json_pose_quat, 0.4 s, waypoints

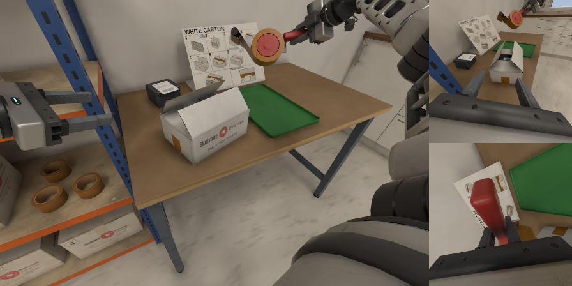R 550 -679 282, 81 -4 -58, -55 24 -80, 22. L 505 -28 239, 32 -88 -34, -93 -23 -28, 67. Base. Head -34 41. Camera 110 -48 425, 62 -42 -66, -56 -83 0
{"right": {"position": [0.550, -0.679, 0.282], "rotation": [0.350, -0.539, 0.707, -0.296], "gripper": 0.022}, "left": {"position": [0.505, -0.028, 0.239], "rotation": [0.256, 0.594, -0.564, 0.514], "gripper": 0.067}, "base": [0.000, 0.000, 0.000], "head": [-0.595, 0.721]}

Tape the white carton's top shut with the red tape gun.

{"right": {"position": [0.569, -0.667, 0.301], "rotation": [0.326, -0.630, 0.610, -0.353], "gripper": 0.000}, "left": {"position": [0.513, -0.065, 0.232], "rotation": [0.273, 0.605, -0.546, 0.512], "gripper": 0.072}}
